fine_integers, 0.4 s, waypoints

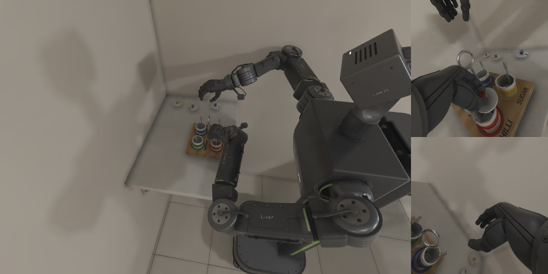R 482 -281 252, 41 -10 -91, 90 24 37, 33, tips 12 16 105, 18 62 105, 4 62 105, -11 63 103, -23 64 92. L 418 -209 105, 0 -37 -93, -86 48 -19, 11, tips 13 -27 104, 18 -50 105, 4 -50 105, -10 -45 102, -23 -46 92. Camera 387 398 804, 9 -64 -77, -99 -15 1
48232,-28065,25196,17115,21368,2487,3305,1243,1644,10466,1761,6175,10535,358,6244,10488,-1083,6276,10252,-2331,6390,9166,41799,-20891,10474,14342,-25410,4885,1072,1307,-2699,10422,1830,-5022,10506,372,-5041,10527,-1029,-4529,10219,-2303,-4633,9154

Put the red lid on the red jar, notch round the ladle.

48170,-28221,25160,17176,21380,2497,3292,1249,1643,10467,1805,6126,10585,361,6250,10485,-1080,6286,10251,-2322,6397,9163,41701,-20987,10077,14456,-25455,4935,0,1285,-3377,10186,1781,-4620,10379,309,-4875,10485,-1030,-4524,10221,-2301,-4629,9155
